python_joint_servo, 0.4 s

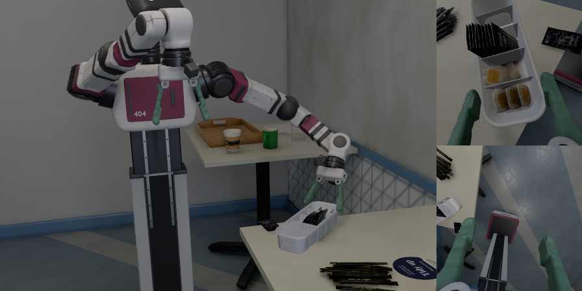R joints 108 2 15 -157 115 -154, 525 37 430, 0 0 -100, 0 -100 0, 100. L joints -26 63 63 -57 61 -108, 265 492 66, 42 -44 -79, -72 -69 0, 95. Torso joints 767. Camera 1621 -70 640, -95 17 -25, 18 98 -4
right.servo_j([1.877, 0.039, 0.260, -2.732, 2.015, -2.690])
right.gripper.move(0.100)
left.servo_j([-0.458, 1.095, 1.106, -0.987, 1.056, -1.880])
left.gripper.move(0.095)
torso.move(0.767)

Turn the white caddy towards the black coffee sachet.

right.servo_j([1.923, 0.039, 0.156, -2.730, 1.961, -2.714])
left.servo_j([-0.233, 1.034, 1.054, -1.233, 1.266, -1.919])
left.gripper.move(0.087)
